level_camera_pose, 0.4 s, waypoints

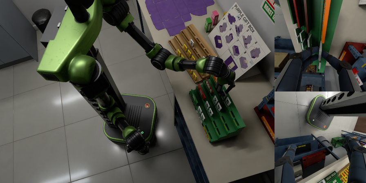R -162 1285 312, -8 87 49, -37 -48 79, 126, tips 0 -75 146, 12 74 147, -12 74 147. L 312 1131 522, 7 96 -26, 97 -1 25, 4, tips 0 11 145, 12 -11 147, -12 -11 147. Base. Camera 2210, -13 89 44, 99 15 0
R460821328492587549463452579126t500500500i500500500m500500500 L578783381507596474597499525004t500500500i500500500m500500500 B500500500

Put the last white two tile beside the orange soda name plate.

R460821328492587549463452580126 L576776384507596474597500525016t500507500i500494500m500494500
